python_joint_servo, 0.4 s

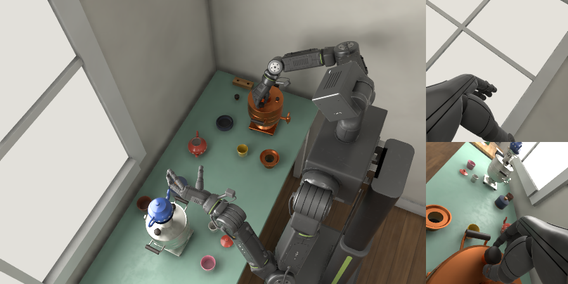R joints 33 67 -54 88 105 -50 -64, 461 -333 231, -1 0 -100, 44 90 0, 19, tips 11 17 104, 13 58 105, 5 38 58, -8 35 52, -18 33 46. L joints 0 29 28 144 46 -46 81, 453 277 640, 68 -73 2, -70 -65 -30, 81, tips 13 10 103, 18 -89 104, 3 -90 105, -11 -90 102, -24 -88 86. Torso joints 923. Base. Camera 15 737 1748, 31 -44 -84, -89 -45 -9
right.servo_j([0.570, 1.165, -0.945, 1.539, 1.834, -0.865, -1.110])
right.gripper.move(0.019)
right.move_thumb(0.011, 0.017, 0.104)
right.move_index(0.013, 0.058, 0.105)
right.move_middle(0.005, 0.038, 0.058)
right.move_ring(-0.008, 0.035, 0.052)
right.move_little(-0.018, 0.033, 0.046)
left.servo_j([-0.003, 0.514, 0.493, 2.515, 0.803, -0.808, 1.407])
left.gripper.move(0.081)
left.move_thumb(0.013, 0.010, 0.103)
left.move_index(0.018, -0.089, 0.104)
left.move_middle(0.003, -0.090, 0.105)
left.move_ring(-0.011, -0.090, 0.102)
left.move_little(-0.024, -0.088, 0.086)
torso.move(0.923)
base.move(0.000, 0.000, 0.000)

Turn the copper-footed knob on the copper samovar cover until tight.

right.servo_j([0.570, 1.165, -0.945, 1.539, 1.833, -0.865, -1.109])
right.gripper.move(0.006)
right.move_thumb(-0.002, 0.027, 0.105)
right.move_index(0.027, 0.050, 0.106)
right.move_middle(0.005, 0.038, 0.057)
right.move_ring(-0.008, 0.035, 0.053)
